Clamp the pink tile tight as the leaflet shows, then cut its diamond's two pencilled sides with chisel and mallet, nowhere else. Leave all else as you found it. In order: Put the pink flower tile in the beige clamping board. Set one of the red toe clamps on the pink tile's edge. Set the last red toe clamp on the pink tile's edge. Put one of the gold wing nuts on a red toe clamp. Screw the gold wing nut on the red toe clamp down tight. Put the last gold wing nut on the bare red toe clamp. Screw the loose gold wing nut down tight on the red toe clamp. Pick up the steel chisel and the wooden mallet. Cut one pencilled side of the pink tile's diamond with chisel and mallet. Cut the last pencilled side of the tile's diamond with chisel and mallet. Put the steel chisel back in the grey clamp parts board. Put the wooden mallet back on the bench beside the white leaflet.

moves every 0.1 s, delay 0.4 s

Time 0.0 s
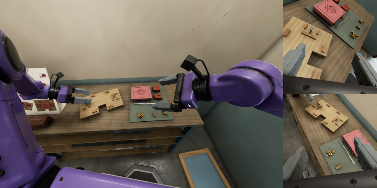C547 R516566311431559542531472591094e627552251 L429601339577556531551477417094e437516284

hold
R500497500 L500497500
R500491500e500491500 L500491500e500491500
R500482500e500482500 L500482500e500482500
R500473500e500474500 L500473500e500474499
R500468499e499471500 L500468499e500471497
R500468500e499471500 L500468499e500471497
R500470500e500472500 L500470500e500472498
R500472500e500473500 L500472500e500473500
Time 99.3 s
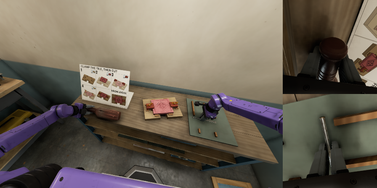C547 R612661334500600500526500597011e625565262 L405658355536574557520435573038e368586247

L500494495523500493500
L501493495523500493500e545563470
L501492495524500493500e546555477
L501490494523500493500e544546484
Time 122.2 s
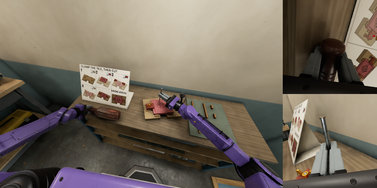C547 R534626367429499571571500571007e613621255 L402657356515573566517432571034e368582246

L500502504476500507500
L500502504476500507500
L500502504476500507500
L499502504476500507500
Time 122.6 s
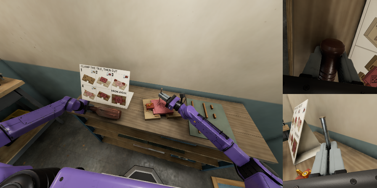C547 R534626367429499571571500571007e613621255 L403658357509590543522456587034e369579258

L499502504476500507500e527489549
L499503504477500507500
L499502504480500506500
L499504503485500507511
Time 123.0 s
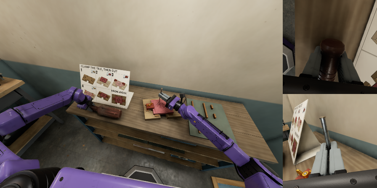C547 R534626367429499571571500571007e613621255 L403659358502598517525483595034e374577273

L499503502491499506500
hold
hold
L499500500500500501511
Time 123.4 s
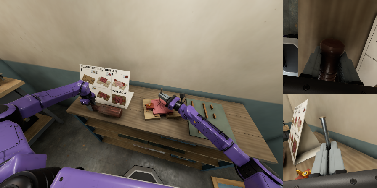C547 R534627367429498571571500571007e613621255 L403659359496600494526507596034e382574288

R500500500500500500500
L500500501501500499500
L501501502502500495500
L502503503504499491500
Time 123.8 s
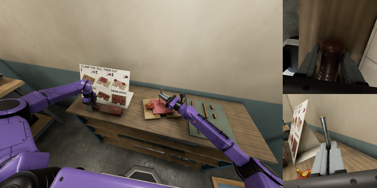C547 R534626367429498571571500571007e613621255 L403660360491599486525516595056e387573293

L503504503505499487500
L504504504506499485503
L504503504506499484500
L504503504505499486500
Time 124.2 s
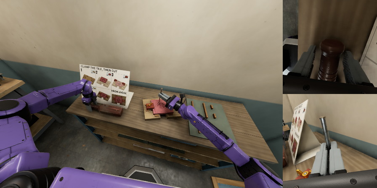C547 R534626367429498571571500571007e613621255 L404660360494599487526514596056e386573293

L503502502504499490500
hold
hold
hold
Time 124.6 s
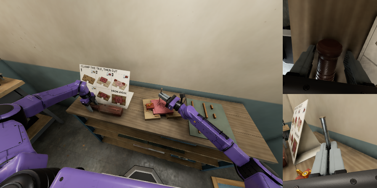C547 R534626367429498571571500571007e613621255 L405661361508599492526506596059e383576290

L500500501
hold
hold
hold
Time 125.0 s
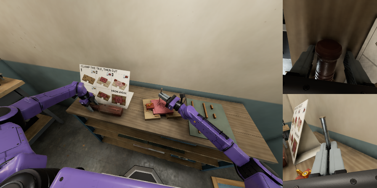C547 R534626367429498571571500571007e613621255 L405662362517599495526500597059e382577288

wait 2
L501500497500498500491
L502500495500496500460
L501500495500496500460
L501500497500497500490
L501500499500499500490
L501500500500500500490
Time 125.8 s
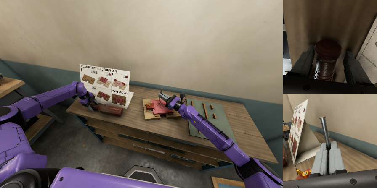C547 R534626367429498571571500571007e613621255 L406662362517599496525500597049e382577288

hold
hold
L501499499505500499500
L500497499510500498500
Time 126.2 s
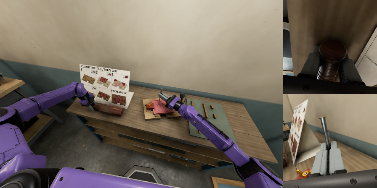C547 R534626367429499571571500571007e613621255 L406662361517598496522500598038e381577286

L500495499516500497500
L500494499520500496500
L500493499522500495500
L500493498523500494500
L500493497523500494500
L500493497523500494500
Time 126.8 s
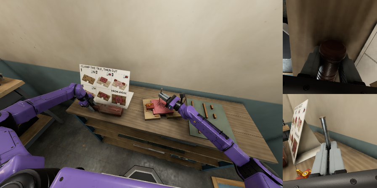C547 R534626367429498571571500571007e613621255 L406662360518598505522492597038e378577282

L500493497523501495500
L500494497523501495500
L500494497523501495500
L499494496523501495500
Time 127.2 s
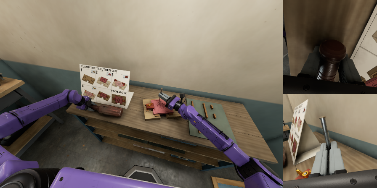C547 R534626367429498571571500571007e613621255 L406660360524593529520467592038e372578269

L499494495523501495500
L499494495523500494500
L499494495523500495500
L498494495522500496500
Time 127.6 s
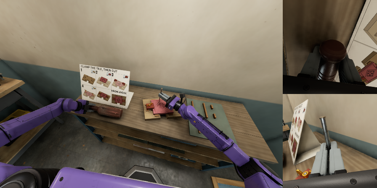C547 R534626367429498571571500571007e613621255 L406658359529581551518443580037e369580257

L495494495521499497500e506540462
L496494495521500496500e515562453
L500495495522500495500e529581448
L504494495523501494500e544591451
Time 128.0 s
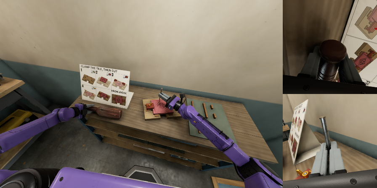C547 R534626367429498571571500571007e613621255 L405656358534563570514423563038e368581248

L507493495524501494500e556590459
L506492495524501493500e561579469
L505485495523500493500e555561479
L503475495522500493500e540538486
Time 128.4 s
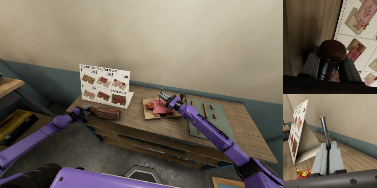C547 R534626367429498571571500571007e613621255 L403654356535544583510411543037e371596234

L501466496518500494500e520517491
L499463496514500494500e505502493
L500470497e498496495
L500480498504500497500e497496497
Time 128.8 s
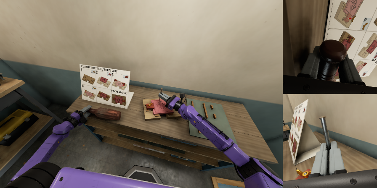C547 R534627367429498571571500571007e613621254 L404652354538520590506402519038e388622223

Le499499499
hold
hold
L500496500500500496500
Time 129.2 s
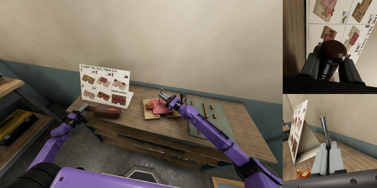C547 R534626367429498571571500571007e613621254 L404643353538504592503400503038e393625220

L500484500
L499469501500499495500
L495452504500498496500
L491440508500498496500e472467503
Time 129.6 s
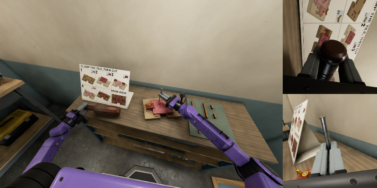C547 R534626367429498571571500571007e613621254 L404640353538501592503400500038e392625220

L485435513500497497500e469462508
L482434517500496498500e470461512
L480433519500495498500e473463515
L482433520501495498500e474460517
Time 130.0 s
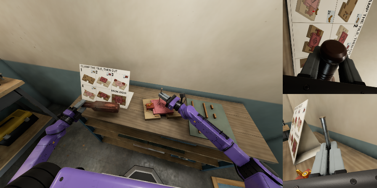C547 R534626367429498571571500571007e613621254 L403630354537501593501400501038e389622219

L491432521e475456521
L502432523501500498500e476450526
L516434524500503498500e479448529
L527438524500506498500
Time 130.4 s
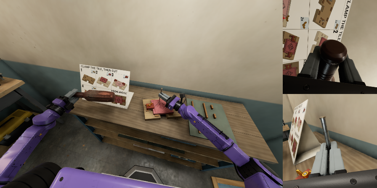C547 R534626367429498571571500571007e613621254 L397609359532501595500400501038e380609222

L539442523500508498500
L546446521500510497500
L552449520500512497500
L555452519501513497500
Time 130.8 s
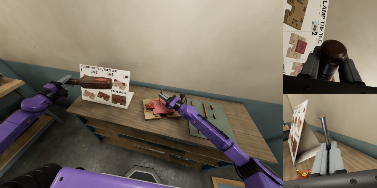C547 R534627367429498571571500571007e613621254 L396591366531501595500400500038e371593230

L557454518501513497500
L559456517501513497500
L561458515500512497500
L562460513500510497500
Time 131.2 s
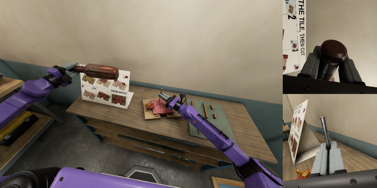C547 R534627367429498571571500571007e613621254 L412572374543501590501400501038e368579241

L563463509500507496500
L565466505499504495500e512498543
L565470500499501495500e513499541
L564475497499499494500
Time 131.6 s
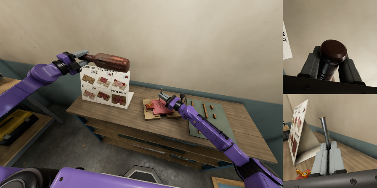C547 R534627367429498571571500571007e613621254 L431559380555500583501400500038e369575256

L563480492500495494500
L562484488500492493500
L562489483500488492500
L562491480500485491500e533506549
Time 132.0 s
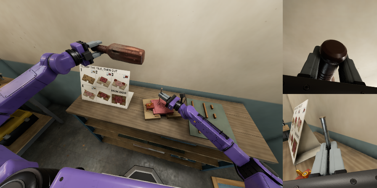C547 R534626367429498571571500571007e613621254 L451549382558500581499400501038e373574270

L560496476500482490500e541504552
L557499472500480490500e548501553
L549501472500481491500
L539502475500484492500
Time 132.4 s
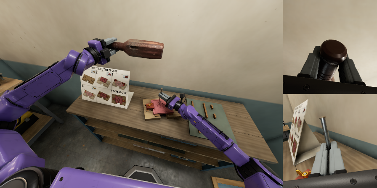C547 R534626367429498571571500571007e613621254 L469546379552499586495400501038e379574283

L526501482500489494500
hold
L505499495
hold
